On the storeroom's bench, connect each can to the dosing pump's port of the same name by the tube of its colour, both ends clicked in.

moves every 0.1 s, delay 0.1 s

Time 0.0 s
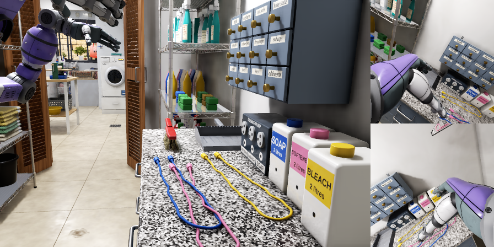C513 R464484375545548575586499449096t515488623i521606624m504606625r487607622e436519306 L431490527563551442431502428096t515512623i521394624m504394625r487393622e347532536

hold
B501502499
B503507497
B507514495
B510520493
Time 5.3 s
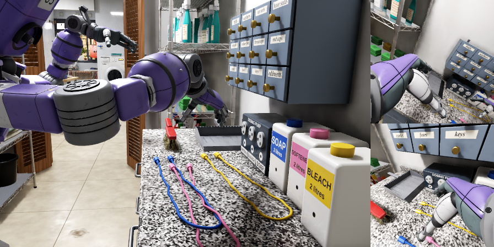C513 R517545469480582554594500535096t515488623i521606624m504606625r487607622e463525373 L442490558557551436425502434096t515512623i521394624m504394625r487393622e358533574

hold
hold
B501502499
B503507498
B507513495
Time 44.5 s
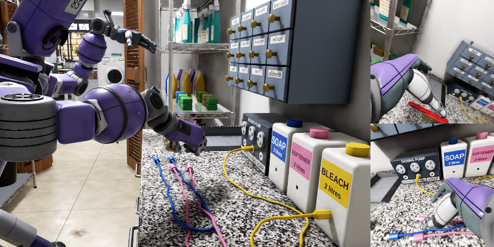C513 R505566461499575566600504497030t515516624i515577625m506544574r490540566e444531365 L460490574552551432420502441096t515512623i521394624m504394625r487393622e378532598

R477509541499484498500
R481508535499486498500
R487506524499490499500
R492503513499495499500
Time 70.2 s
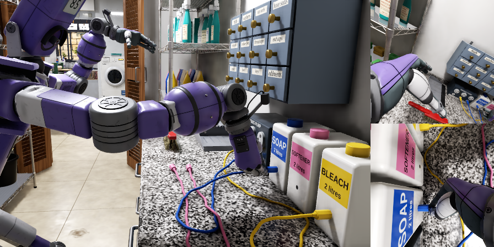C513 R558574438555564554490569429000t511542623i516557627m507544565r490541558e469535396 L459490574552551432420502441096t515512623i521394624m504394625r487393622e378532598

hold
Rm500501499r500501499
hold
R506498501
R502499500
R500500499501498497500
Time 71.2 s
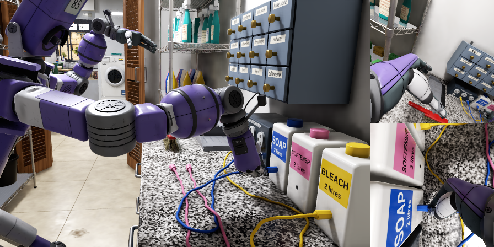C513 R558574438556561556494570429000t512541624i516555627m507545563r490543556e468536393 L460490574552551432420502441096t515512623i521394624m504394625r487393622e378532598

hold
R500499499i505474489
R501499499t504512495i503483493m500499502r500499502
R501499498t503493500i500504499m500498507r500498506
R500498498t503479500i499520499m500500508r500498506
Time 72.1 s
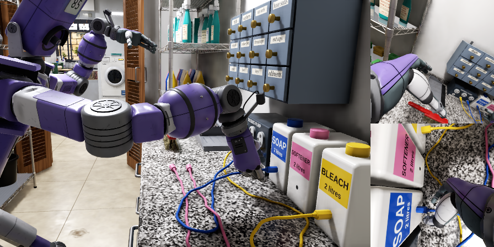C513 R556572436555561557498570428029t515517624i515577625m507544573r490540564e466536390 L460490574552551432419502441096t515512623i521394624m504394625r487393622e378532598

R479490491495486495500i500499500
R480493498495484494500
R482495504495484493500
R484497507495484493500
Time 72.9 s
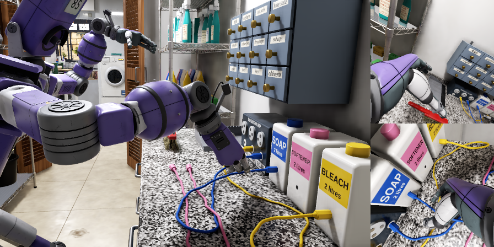C513 R540567437539562568542554427030t515516624i515578625m507544574r490540566e454534374 L460490574552551432419502441096t515512623i521394624m504394625r487393622e378532598

R485498511495483493500
R486498512494483494500
R486498512494484494500
R486499511495484493500
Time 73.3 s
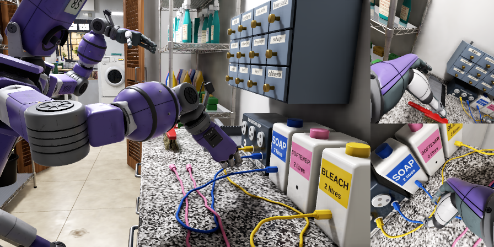C513 R533566442527565571566541437030t515516624i515578625m507544574r490540566e450533370 L460490574552551432419502441096t515512623i521394624m504394625r487393622e378532598

R485499511495484493500
R485498511494484493500
R486498512494484493500
R485499512495484494500
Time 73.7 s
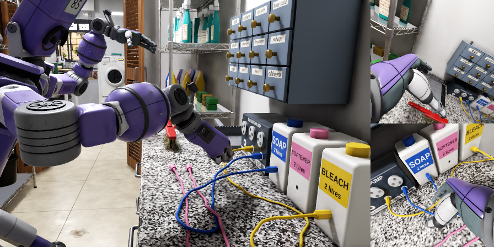C513 R526566447517569570583528453030t515516624i515578625m507544574r490540566e447533368 L460490574552551432419502441096t515512623i521394624m504394625r487393622e378532598

R485500512495483494500
R484502512494483493500e497496498
R484503513494484493500
R485503513495484494500
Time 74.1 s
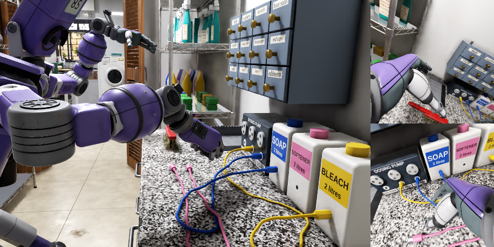C513 R519566452507574567594517471030t515516624i515578625m507544574r490540566e446532367 L460490574552551432419502441096t515512623i521394624m504394625r487393622e378532598

R483504513495484494500
R483505513495485494500
R485506512495486494500
R487506511496487495500
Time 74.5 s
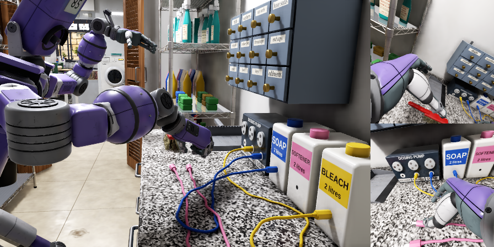C513 R512568458500579562600506493030t515516624i515578625m507544574r490540566e445532367 L460490574552551432419502441096t515512623i521394624m504394625r487393622e378532598

R490504508497491497500
R495502505498495498500
R498501502
R499501501
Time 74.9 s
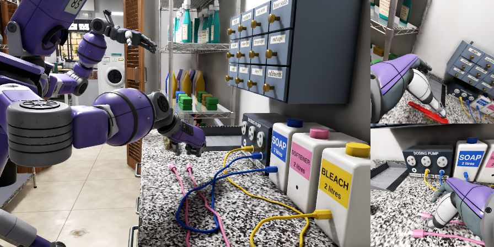C513 R508570461496582557600500507030t515516624i515578625m507544574r490540566e446532367 L460490574552551432420502441096t515512623i521394624m504394625r487393622e378532598

hold
hold
hold
R500503500t500504500i500495500
R501508501
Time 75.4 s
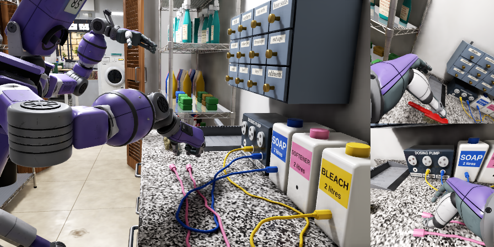C513 R507570461496582557600500507030t515516624i515577625m507544574r490540566e446532367 L460490574552551432420502441096t515512623i521394624m504394625r487393622e378532598

R501515503t500504500i500495500
R501521505t500504500i500496500
R502522506i500496500
R502520505t500504500i500496500
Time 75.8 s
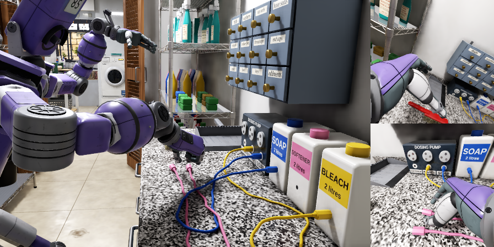C513 R508577463496582557600500507022t515521624i515571625m507544574r490540566e447535368 L460490574552551432420502441096t515512623i521394624m504394625r487393622e378532598

R502515504t500504500i500496500
R501509503i500496500
R501504502t499504500i500496500
Rt499504500i500496500
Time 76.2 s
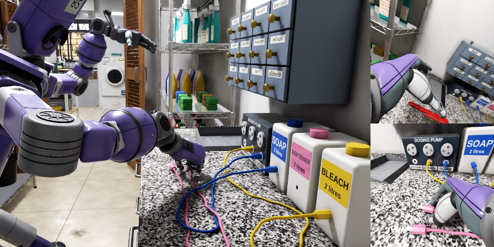C513 R509583465496582557600500507015t516525624i515566625m507544574r490540566e448538370 L460490574552551432420502441096t515512623i521394624m504394625r487393622e378532598

Rt499504500i500495500
Rt500504500i500495500
Rt500504500i500495500
R500498499t500504500i500495500
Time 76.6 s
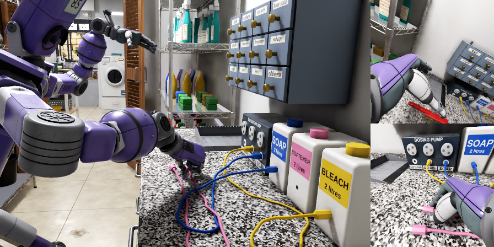C513 R509583465496582557600500507008t515530624i515561626m507544574r490540566e448538370 L460490574552551432420502441096t515512623i521394624m504394625r487393622e378532598

R500493499500501500500t501504499i501495498
R501484498501503501500t502515495i503485494m500500498r500501498
R503473496501506501500t503525490i505476489m500500497r500500497
R506468492502509502500t503527489i505475488m500500497
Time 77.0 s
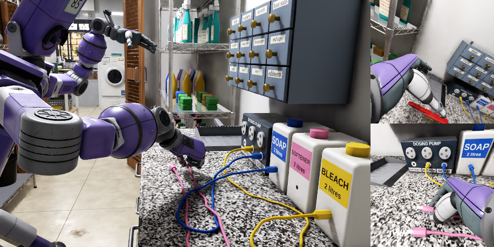C513 R509578464497581558600501504005t515531624i516559625m507544573r490541565e448537369 L460490574552551432420502441096t515512623i521394624m504394625r487393622e378532598

R510470487503513503500t503527489i505474488m500500497r500500497e498487496
R513478481503516504500m500500497r500500497
R516488477503517504500m500500497
R518496475503517505500m500500497r500501497
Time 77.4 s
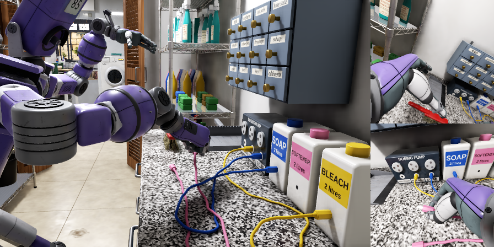C513 R514567457506579561598506483004t515532624i516559625m507544569r490540561e447532368 L460490574552551432420502441096t515512623i521394624m504394625r487393622e378533598

R519500474503517505500
R519500474503517504500m500500497r500501497
R518500475503517504500
R518500475503517504500m500500497r500501498
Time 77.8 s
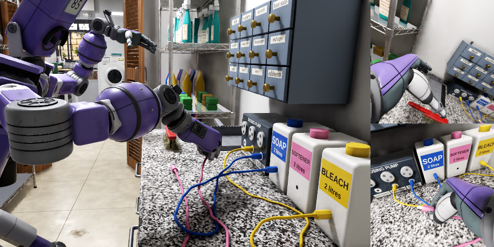C513 R523566446516576562590514459004t515532624i516559625m507544566r490542558e446531367 L460490574552551432420502441096t515512623i521394624m504394625r487393622e378532598

R518500475503517504500
R519501475503517504500
R519501475503517504500
R518500475503517504500
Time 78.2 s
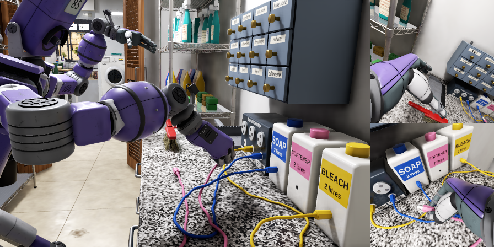C513 R532566434529574560574523436004t515532624i516559625m507544564r490542556e446532367 L460490574552551432420502441096t515512623i521394624m504394625r487393622e378532598

R518500475503517504500
R518500476503518504500
R518500476503517504500
R519500475503517504500
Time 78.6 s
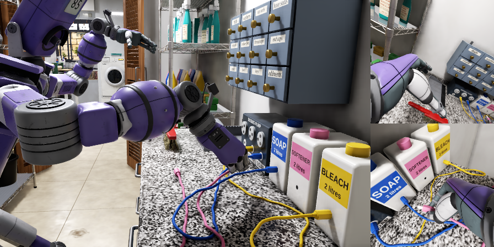C513 R539566424538574556555530422004t515532624i516559625m507544564r490542556e448532369 L460490574552551432420502441096t515512623i521394624m504394625r487393622e378532598

R519500476504517504500
R519501476503518504500e511498510
R519503479503517504500
R520507483503516503500
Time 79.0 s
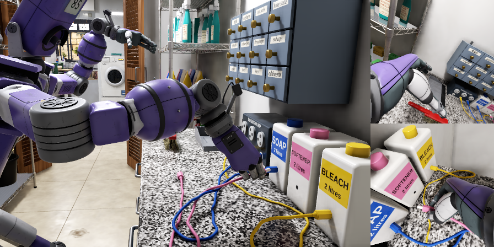C513 R548567413547574549532537413004t515532624i516559625m507544564r490542556e452532373 L460490574552551432420502441096t515512623i521394624m504394625r487393622e378532598

R520513489502515503500
R517514494502512503500
R511511499501507501500
R506507500500503500500
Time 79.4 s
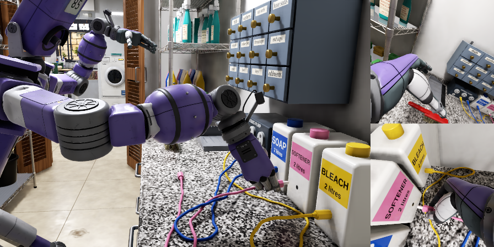C513 R556572409552574542512542410004t515533624i516559625m507544564r490542556e459534380 L460490574552551432420502441096t515512623i521394624m504394625r487393622e378532598

R503504500500502500500
hold
hold
hold
R502500500500500503500
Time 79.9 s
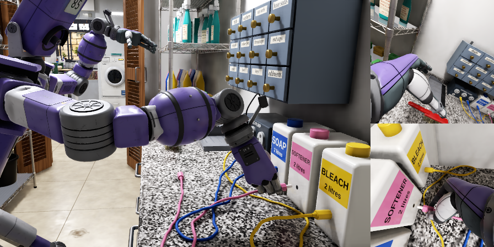C513 R557573409553574541510542410004t515533624i516559625m507544564r490542556e460535382 L460490574552551432420502441096t515512623i521394624m504394625r487393622e378532598

R504500500500499506500
R506499501499499506500
R505500500499500505500
R505500500
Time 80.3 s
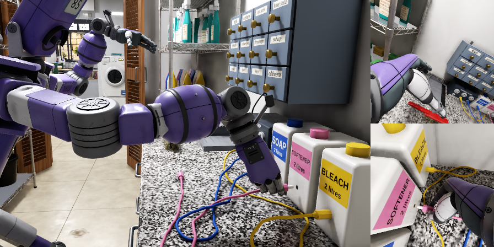C513 R558573409548578541508542410004t515533624i516559625m507544564r490542556e463534385 L460490574552551432420502441096t515512623i521394624m504394625r487393622e378532598

R506500500
R506500501
R506500502
R507499501
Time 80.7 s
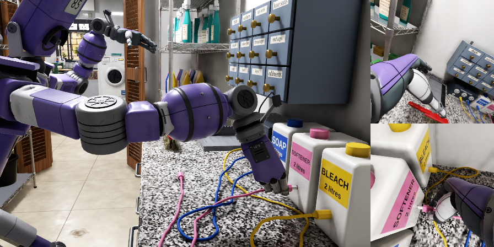C513 R561573409546579541507542410004t515533624i516559625m507544564r490542556e465534389 L460490574552551432420502441096t515512623i521394624m504394625r487393622e378532598

R507499501
R507499503
R508500504
Rt507525490i505473487m500501499r500501499
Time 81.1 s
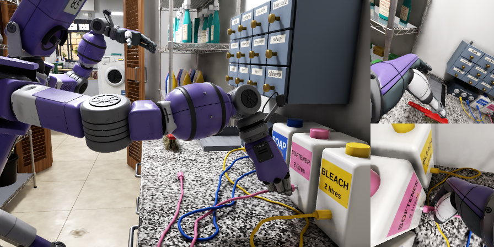C513 R563573409546579540507542410004t512533623i516559625m507544564r490542556e467533391 L460490574552551432419502441096t515512623i521394624m504394625r487393622e378532598

hold
hold
hold
R500501502500501498500t504519493i503479491
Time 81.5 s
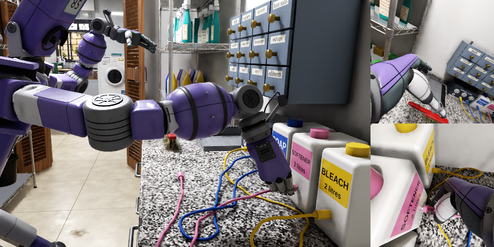C513 R564573409546579540506542410004t514533624i516559625m507545563r490543555e468533392 L460490574552551432420502441096t515512623i521394624m504394625r487393622e378532598

R497502502500503497500t502507498i501493498
R490503500501507494500t499500500i501501500
R483502499501510491500t499499500
R485501499500507494500t498499500i500502500
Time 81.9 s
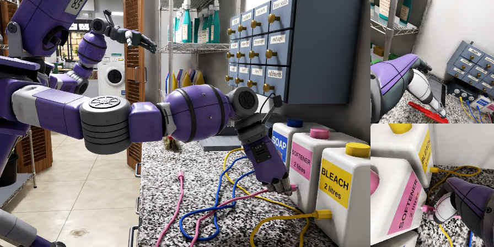C513 R562574410553576538504542409007t515532624i516560626m507545563r490543555e465534389 L460490574552551432420502441096t515512623i521394624m504394625r487393622e378532598

R494500499t499498500i499502500
Rt500496500i499505500m500500502r500498504
Rt501496500m500498507r500499505
R500500500i499503500m500497506r500499505
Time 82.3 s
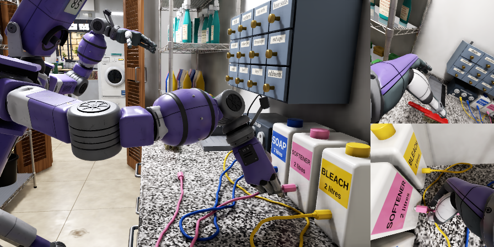C513 R559574409559573534500542409010t513529624i516563625m507545563r490543556e462535385 L460490574552551432420502441096t515512623i521394624m504394625r487393622e378532598

Rt501503500i500497500m499499509r500498507
R499501502500501500500t501505500i500495500
R498502503500502501500i500495500
Rt500504500i500495500
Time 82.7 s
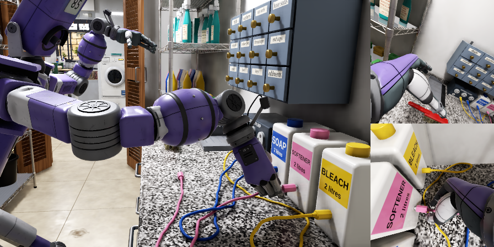C513 R559574409559573534500542409009t515530624i515563626m506543573r490540565e463535385 L460490574552551432420502441096t515512623i521394624m504394625r487393622e378532598

R501500501i501495500
R502500500t500503500i501494500
R502500500t500503500i501494500
Rt500503501i500494500
